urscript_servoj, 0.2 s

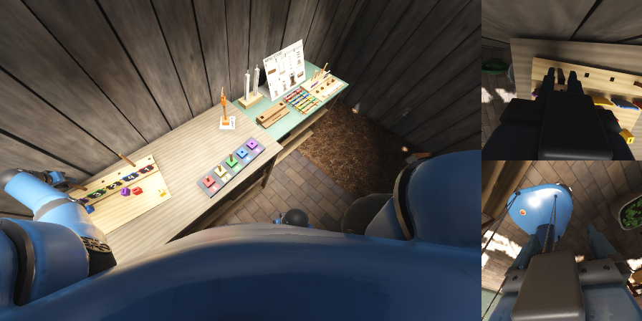R joints -9 -48 135 0 -86 9, 150 -204 856, 1 0 -100, 0 -100 0, 94. L joints 58 48 38 12 -69 -35, 476 763 924, 31 15 -94, 42 -91 0, 28. Torso joints 741. Base. Camera 94 -9 1648, 47 -7 -88, -14 -99 0
servoj([-0.1593, -0.8405, 2.3497, 0.0000, -1.5036, 0.1603]) # right
rq_move(0) # right
servoj([1.0066, 0.8407, 0.6657, 0.2009, -1.2104, -0.6107]) # left
rq_move(179) # left
set_torso([0.741])
set_base([0.000, 0.000, 0.0000])

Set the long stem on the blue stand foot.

rq_move(255) # left
set_base([0.000, 0.000, 0.0001])
